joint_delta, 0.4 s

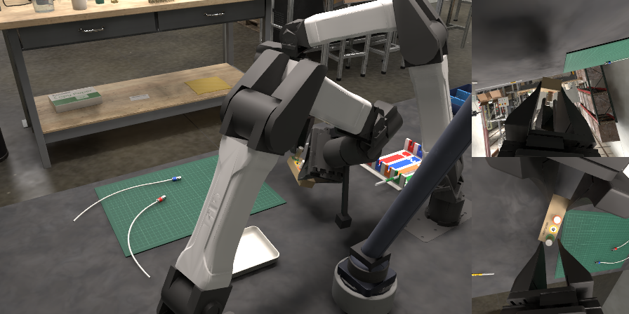R joints 24 19 90 71 74 10, 327 -124 94, -10 25 -96, -22 94 27, 27. L joints 79 29 93 36 143 38, 258 -98 57, 83 -7 -56, 31 88 36, 31. Camera -334 463 581, 73 -46 -51, -54 -84 -1

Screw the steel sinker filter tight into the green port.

R591497483513601289500 L500500500500500500490
